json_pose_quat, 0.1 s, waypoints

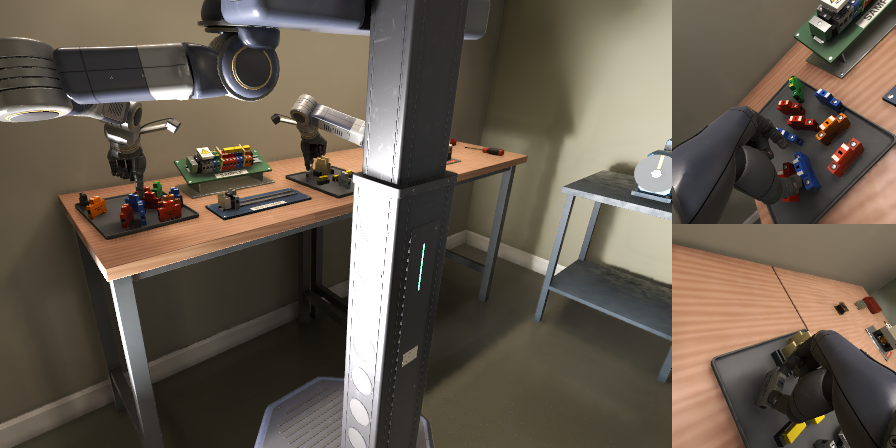R 524 -267 876, 3 -3 -100, 61 -79 4, 10, tips 15 30 124, 16 66 125, 6 45 63, -10 42 56, -22 42 51. L 467 303 911, 3 -1 -100, -98 21 -3, 23, tips 15 -20 125, 15 -73 126, 6 -44 74, -10 -40 66, -21 -39 59. Base. Camera -572 562 1235, 69 -61 -39, -65 -76 3
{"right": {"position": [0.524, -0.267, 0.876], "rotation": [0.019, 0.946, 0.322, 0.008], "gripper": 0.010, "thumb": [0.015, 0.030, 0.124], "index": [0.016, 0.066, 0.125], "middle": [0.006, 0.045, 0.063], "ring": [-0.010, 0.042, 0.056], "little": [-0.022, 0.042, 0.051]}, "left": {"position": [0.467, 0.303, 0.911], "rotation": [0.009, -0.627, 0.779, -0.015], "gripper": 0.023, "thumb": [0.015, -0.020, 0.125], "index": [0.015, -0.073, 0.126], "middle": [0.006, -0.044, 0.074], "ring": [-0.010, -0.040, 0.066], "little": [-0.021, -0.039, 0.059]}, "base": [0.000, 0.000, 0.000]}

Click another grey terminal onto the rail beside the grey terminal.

{"right": {"position": [0.524, -0.266, 0.885], "rotation": [0.017, 0.946, 0.325, 0.005], "gripper": 0.000, "thumb": [0.017, 0.049, 0.118], "index": [0.019, 0.047, 0.118], "little": [-0.021, 0.041, 0.052]}, "left": {"position": [0.468, 0.307, 0.904], "rotation": [0.010, -0.627, 0.779, -0.014], "index": [0.015, -0.074, 0.126], "middle": [0.007, -0.044, 0.074], "little": [-0.021, -0.039, 0.058]}}
